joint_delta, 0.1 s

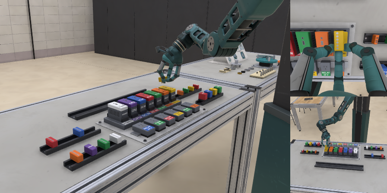R joints 3 43 57 48 -94 85, 638 74 921, 18 13 -98, 9 -99 -12, 7, tips 0 -16 152, 16 9 152, -1 1 145. Torso joints 716. Base. Camera -532 512 1245, 91 -26 -31, -27 -96 2

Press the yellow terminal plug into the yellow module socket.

R505507479497508485493t501525485i472477475m500501500 B500500500
